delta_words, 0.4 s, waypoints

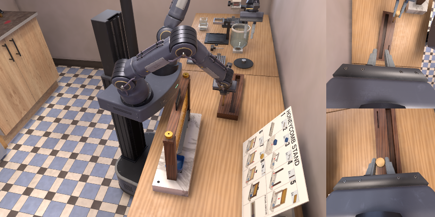R 268 846 1069, 17 81 56, 95 0 -30, 25. L 408 643 1265, -10 92 -38, -97 -1 23, 22. Base. Camera 981, -4 66 75, 100 6 0

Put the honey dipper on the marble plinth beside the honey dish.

R left 1 up 19 tipaway 0 close 10 L right 0 tipaway 0 B499501500
